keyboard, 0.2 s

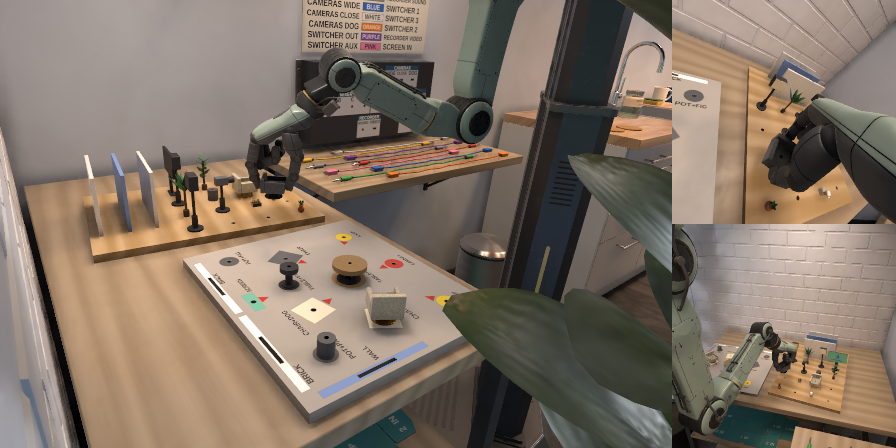R -117 300 898, -2 100 1, -100 -2 1, 27, tips 20 24 149, 20 86 150, 8 54 76, -13 51 67. Base. Camera 397, 2 40 92, 100 -5 0

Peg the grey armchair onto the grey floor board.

> d10 f4 s43 e6 x15
